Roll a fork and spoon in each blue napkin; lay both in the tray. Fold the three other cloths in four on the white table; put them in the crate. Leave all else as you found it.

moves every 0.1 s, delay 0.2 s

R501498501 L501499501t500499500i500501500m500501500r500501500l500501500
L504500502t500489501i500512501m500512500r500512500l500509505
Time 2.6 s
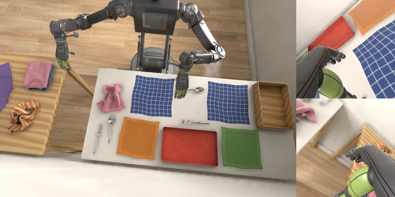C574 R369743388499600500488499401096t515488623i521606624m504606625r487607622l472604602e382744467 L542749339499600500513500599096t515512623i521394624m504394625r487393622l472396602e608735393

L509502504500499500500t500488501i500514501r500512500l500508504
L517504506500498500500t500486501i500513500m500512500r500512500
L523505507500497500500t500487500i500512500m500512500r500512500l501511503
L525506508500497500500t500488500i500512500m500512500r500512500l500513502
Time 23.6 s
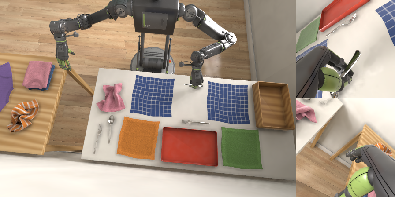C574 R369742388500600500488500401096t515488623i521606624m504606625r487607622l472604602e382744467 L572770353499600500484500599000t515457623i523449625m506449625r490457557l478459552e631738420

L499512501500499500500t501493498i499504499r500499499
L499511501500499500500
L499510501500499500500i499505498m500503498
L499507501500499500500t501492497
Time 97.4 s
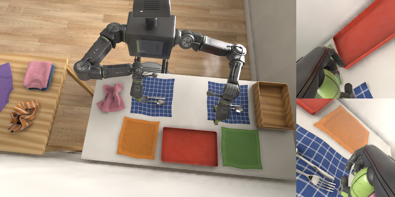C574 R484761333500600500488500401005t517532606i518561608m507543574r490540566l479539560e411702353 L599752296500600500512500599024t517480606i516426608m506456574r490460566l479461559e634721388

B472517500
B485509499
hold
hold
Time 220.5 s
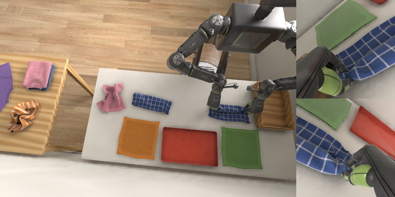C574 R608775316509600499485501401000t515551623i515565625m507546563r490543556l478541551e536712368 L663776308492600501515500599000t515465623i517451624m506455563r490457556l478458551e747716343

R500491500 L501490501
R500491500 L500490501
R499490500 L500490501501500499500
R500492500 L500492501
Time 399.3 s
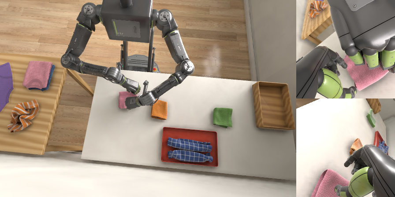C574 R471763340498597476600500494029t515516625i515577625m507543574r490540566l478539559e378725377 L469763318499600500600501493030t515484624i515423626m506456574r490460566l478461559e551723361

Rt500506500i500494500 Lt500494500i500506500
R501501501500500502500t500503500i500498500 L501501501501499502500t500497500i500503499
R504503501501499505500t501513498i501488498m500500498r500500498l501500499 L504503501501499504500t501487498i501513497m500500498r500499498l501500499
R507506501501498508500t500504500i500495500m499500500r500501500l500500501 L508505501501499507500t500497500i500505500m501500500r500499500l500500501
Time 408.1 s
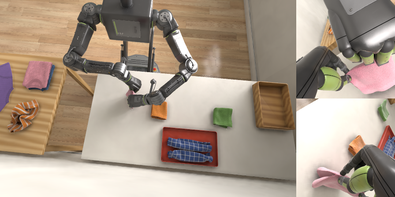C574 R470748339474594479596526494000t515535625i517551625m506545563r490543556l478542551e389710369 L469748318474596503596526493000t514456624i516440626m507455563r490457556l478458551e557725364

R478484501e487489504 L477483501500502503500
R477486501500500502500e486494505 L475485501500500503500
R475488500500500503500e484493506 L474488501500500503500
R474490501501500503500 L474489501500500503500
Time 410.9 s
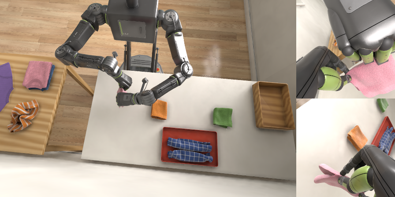C574 R458735338466592480594533489000t515535625i517550625m506545563r490543556l478542551e384701373 L456735317466594504593534488000t514456624i516440626m507455563r490457556l478458551e549720355

B499542499
B499545499
B500549500
B500552500
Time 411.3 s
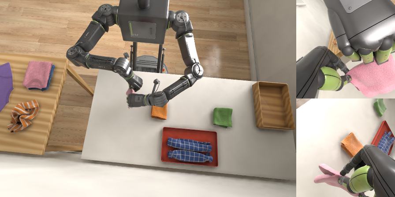C574 R474735336466592480594533489000t515535625i517550625m506545563r490543556l478542551e399701372 L472735315466594504593534488000t514456624i516440626m507455563r490457556l478458551e564720353

B500556500
B500558500
B500560500
B499562500
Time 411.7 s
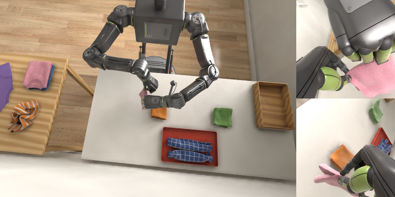C574 R501735333466592480594533489000t515535625i517550625m506545563r490543556l478542551e427701368 L498735312466594504593534488000t514456624i516440626m507455563r490457556l478458551e593720350

B499566500
B500567500
B500568499
B500569499
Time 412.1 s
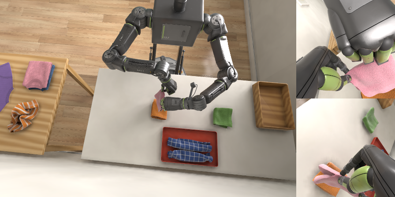C574 R524735330466592480594533489000t515535625i517550625m506545563r490543556l478542551e448701366 L522735309466594504593534488000t514456624i516440626m507455563r490457556l478458551e613720348

B499571500
B499571500
B500571500
B500571500
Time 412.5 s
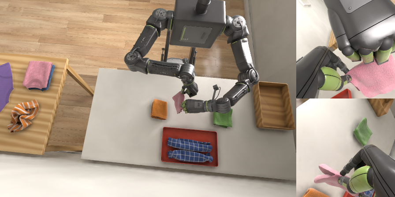C574 R554735326466592480594533489000t515535625i517550625m506545563r490543556l478542551e477701363 L552735306466594504593534488000t514456624i516440626m507455563r490457556l478458551e642720344

B500571500
B500570499
B500569499
B499567500
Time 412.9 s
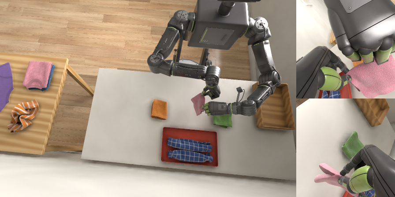C574 R585735323466592480594533489000t515535625i517550625m506545563r490543556l478542551e508701359 L583735302466594504593535488000t514456624i516440626m507455563r490457556l478458551e673720340

B499566500
B500564500
B500562500
B500559500
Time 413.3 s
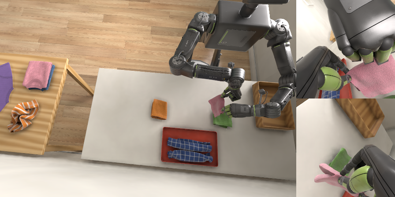C574 R613735319465592480594533489000t515535625i517550625m506545563r490543556l478542551e537701356 L611735299466594504593535488000t514456624i516440626m507455563r490457556l478458551e702720337

B499556499
B499553499
B500550500
B500547500
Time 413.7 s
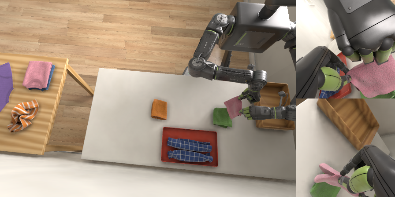C574 R638735316465592480594533489000t515535625i517550625m506545563r490543556l478542551e562701352 L636735295466594504593535488000t514456624i516440626m507455563r490457556l478458551e727720333

B500543500
B500539500
B500535500
B500530500
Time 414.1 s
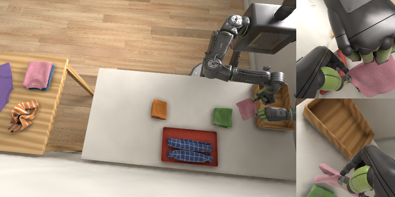C574 R658735314465592480594533489000t515535625i517550625m506545563r490543556l478542551e582701350 L656735293466594504593535488000t514456624i516440626m507455563r490457556l478458551e747720331

B500526500
B500521500
B500517500
B500513500
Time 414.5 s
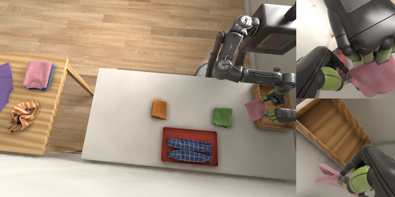C574 R672735312465592480594533489000t515535625i517550625m506545563r490543556l478542551e598701348 L669735291466594504593535488000t514456624i516440626m507455563r490457556l478458551e763720329

B500508500
hold
hold
hold
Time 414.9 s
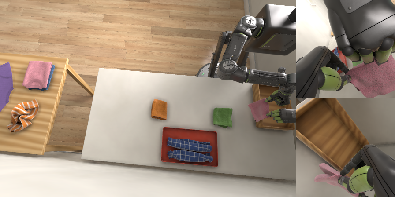C574 R675735312465592480594533489000t515535625i517550625m506545563r490543556l478542551e602701348 L673735291465594504593535488000t514456624i516440626m507455563r490457556l478458551e767720328

hold
hold
hold
hold
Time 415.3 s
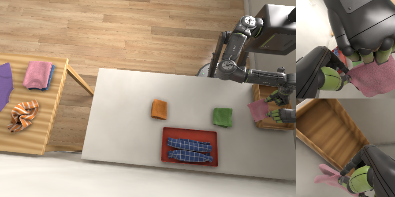C574 R675735312466592480594533489000t515535625i517550625m506545563r490543556l478542551e602701348 L672735291466594504593535488000t514456624i516440626m507455563r490457556l478458551e767720328

hold
hold
hold
hold
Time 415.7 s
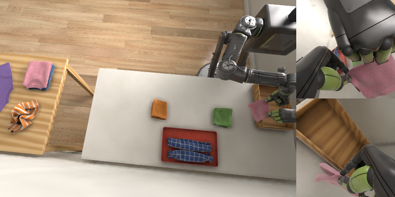C574 R675735312466592480594533489000t515535625i517550625m506545563r490543556l478542551e602701348 L672735291466594504593535488000t514456624i516440626m507455563r490457556l478458551e767720328

R502503501 L502503501
R503508500500500501500 L503508501500500501500
R506514500500500502500 L506513500500499502500
R508517499500500503500 L509516499501499502500
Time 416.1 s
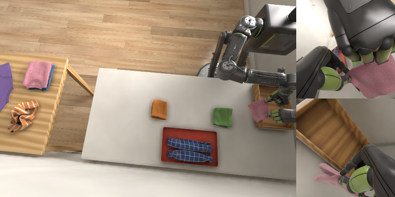C574 R675737312465592480594533489000t515535625i517550625m506545563r490543556l478542551e602702347 L673737291465594504593535488000t514456624i516440626m507455563r490457556l478458551e767722329

R512517499 L512517499501500502500
R514515499 L514515500
R516512500 L516512500
R517511500 L517511500
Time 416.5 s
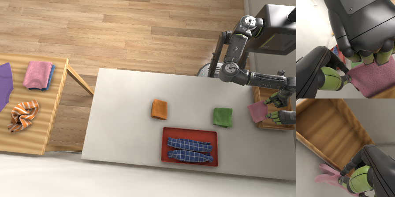C574 R679744311463591481593536489000t515535625i517550625m506545563r490543556l478542551e606704346 L677744290463593505592538489000t514456624i516440626m507455563r490457556l478458551e770726331

R518510500 L517510500
R517510499 L518510500
R517510499 L518510500500500499500
R517511500499499499500 L517511499
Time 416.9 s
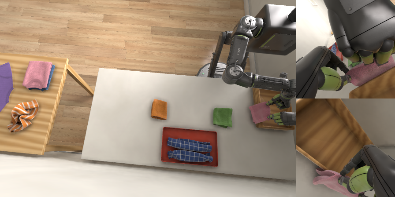C574 R688749310462591481593536489000t515535625i517550625m506545563r490543556l478542551e613707343 L685749289463593505592538489000t514456624i516440626m507455563r490457556l478458551e776730334

R517511500499500498500 L517511499500500498500
R517511500499500497500 L517511500500500497500
R517510499 L516510500e509499504
R516510499500500498500 L515510500500500498500
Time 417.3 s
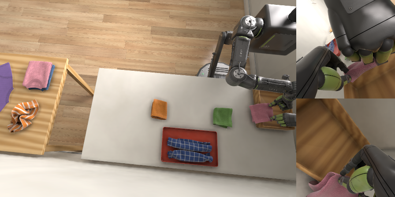C574 R694754309464591480593534489000t515535625i517550625m506545563r490543556l478542551e618709341 L692754288464593504593536489000t514456624i516440626m507455563r490457556l478458551e779731336

R513508500500500498500 L513508499500500498500
R509506501 L509506500
R504503501 L504503501499500499500
L501500501
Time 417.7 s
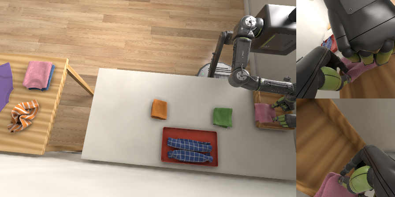C574 R701758308466592480594532489000t515535625i517551625m506545563r490543556l478542551e623712340 L698758287467594504594533489000t514456624i516440626m507455563r490457556l478458551e782731337

hold
hold
hold
hold
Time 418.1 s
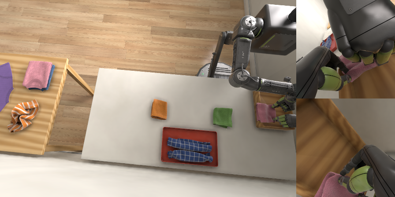C574 R702759308467592480594532489000t515535625i517551625m506545563r490543556l478542551e624713340 L699759287467594504594533489000t514456624i516440626m507455563r490457556l478458551e783731338

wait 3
R500500501500500499500 L501500501
R502501501 L503501501500500499500
R504501501499500499500 L504502501
R505502501499500499500 L504502501500500499500
R504502501500500498500 L504502501500500499500
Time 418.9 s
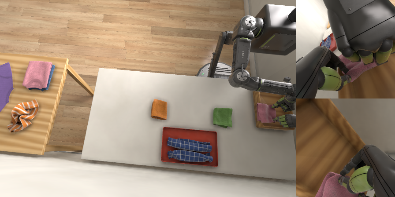C574 R703760308467592480594531489000t515535625i517551625m506545563r490543556l478542551e624714340 L700760287468595504594532489000t514456624i516440626m507455563r490457556l478458551e783731338

R504502501 L504501501500500499500
R504501501500500499500 L504501501500500499500
R504502501499500499500 L504501500500500499500
R504502500 L504502500500500498500
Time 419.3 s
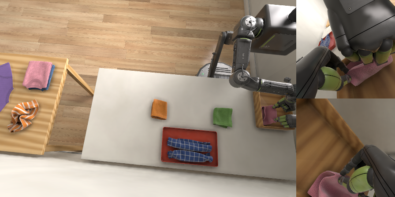C574 R705761308469593479595529489000t515535625i517551625m506545563r490543556l478542551e625715340 L702761287469595504594531489000t514456624i516440626m507455563r490457556l478458551e784731339

R504502500500500498500 L504502501
R504502501 L504501501
R503502501500500499500 L504501501500500499500
R504502501499500499500 L504502501
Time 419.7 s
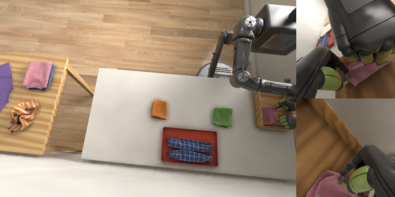C574 R707762307471593479596527489000t515535625i517551625m506545563r490543556l478542551e627716340 L705762287471596504595529489000t514456624i516440626m507455563r490457556l478458551e785731339

R504502501 L504502501500500498500
R504502501500500498500e502501500 L504502501
R503502501500500498500e501500500 L503502500499500498500
R503503501500500498500 L503503501
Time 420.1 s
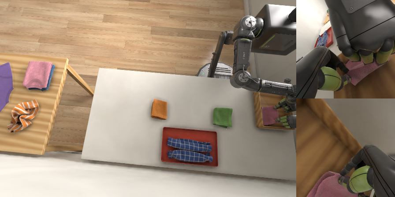C574 R709764307473594479596525489000t515535625i517551625m506545563r490543556l478542551e628717340 L707764286473596504596527489000t514456624i516440626m507455563r490457556l478458551e786731339

R503503501 L503502501500500498500
R503502501500500498500 L504502501
R503502500499500498500 L503502501500501498500
R503503500499500498500 L503503501
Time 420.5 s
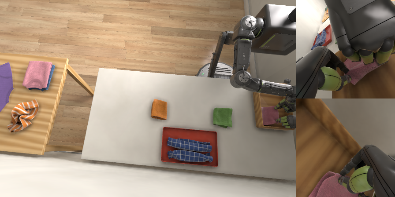C574 R711765307475594479597523489000t515535624i517551625m506545563r490543556l478542551e628717340 L709765286475597503596525489000t514456624i516440626m507455563r490457556l478458551e786731340

R503504501500500498500 L502503500499500498500
R502503501500500498500 L502504500499499497500
R502503501499500497500 L502503501500500497500
R502503501 L503503501500500498500
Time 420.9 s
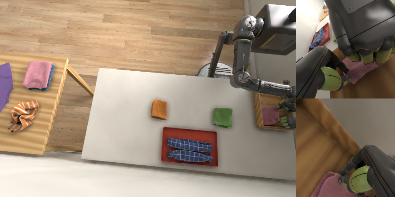C574 R713767307477595478597521488000t515535624i517551625m506545563r490543556l478542551e629719341 L710767286478597503597522488000t514456624i516440626m507455563r490457556l478458551e786731340

R502504501500500498500 L502503501500500498500
R502504501500500498500 L502504501500500497500
R502503501500500497500 L502503501
L501501501499500499500
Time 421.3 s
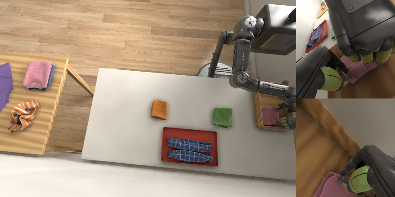C574 R714769307480596478598517488000t515535624i517551625m506545563r490543556l478542551e628721341 L712769286481598503597519489000t514456624i516440626m507455563r490457556l478458551e786731340

L500499501
hold
hold
Rt504533485i506470483 L499498501t505471485i506531484
R499498501t503521491i503483491m500499503r500499502l501499502 L499497501t503484492i503521491m500500502r500502502l500500501
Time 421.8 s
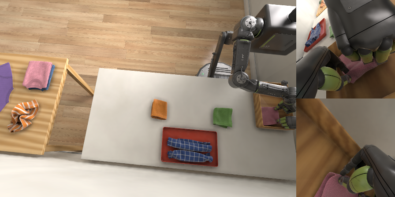C574 R715770307482596478598515488000t515535624i517551625m506545563r490543556l478542551e628722342 L712770286482598502598518488000t514457624i516440626m507455563r490457556l478458551e786731340

R499497501t501502498i499505499m500499506r500498507l501499503 Lt502505499i501503498m500501508r500501504l501502506
Rt501491500i498517501m500498508r500498506l501498507 L499497501t502516501i500493500m500501509r500502509l501502507
R500497501t501489501i498516500m500499506r500499507l501498506 L499497501t501517501i499491500
R500497501500500501500t500489501i498513500m500500502l500499504 L499497501t501515500i499490500m500501504l500501504
Rt499496500i499504499m500500502r500500502 L499497501t500505500i499496500m499500502r500500502l500500502
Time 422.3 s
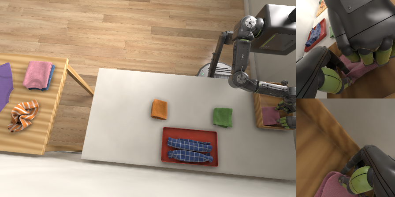C574 R715769306482596478598515488000t515535623i516557625m506543569r490541561l479540555e628722342 L712769286483598502598518488000t515463624i516440625m507456570r490459561l479460556e786731340

R499498501m500500502r500500501l500500501 L499497501t500499500i500499500l500500501
R499497501t500501500i500499500r500500501 L499497501t500498500i500501500m500500501
R499496501m500501502 L499496501
R499493501 L499492501i500501500
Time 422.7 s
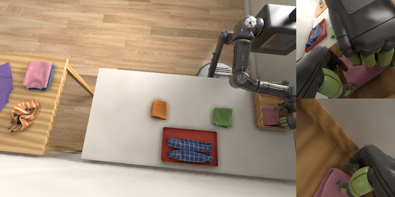C574 R715769307481596478598516488015t515526624i515568625m507543573r490540565l479539559e629722341 L712768286483598502598518488016t515475624i515431625m506456574r490459566l478461560e786730340

R498488501 L498488501500500501500
R497482502500500501500 L497482501
R495477502500500502500 L495478501500500501500
R493476502500500502500 L492476501500500502500
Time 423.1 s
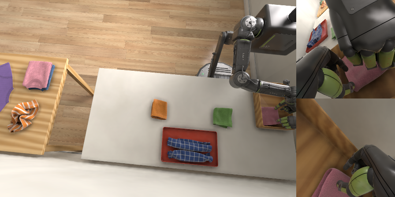C574 R714765307481596478598516488015t515526624i515568625m507544574r490540566l479539559e628719341 L712765286482598502598518488015t515474624i515432625m507457574r490459566l478461560e787729339

R490477502500500503500 L490476502500500503500e497491494
R488478503500500503500 L488477502500500503500e496492494
R488478503500500503500 L487479501500500503500e495493494
R489482502 L488483502
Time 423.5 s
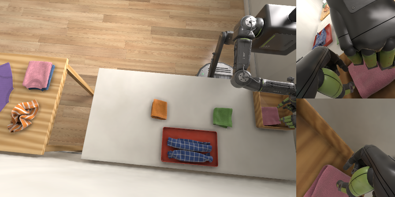C574 R712757307478595478597520488015t515526624i515568625m507544574r490540566l479539559e627715340 L709756286479598502597521488015t515474624i515432625m507457574r490459566l478461560e786726338

R492488502500500502500 L492487502500500501500
R495493502 L496493502
hold
hold
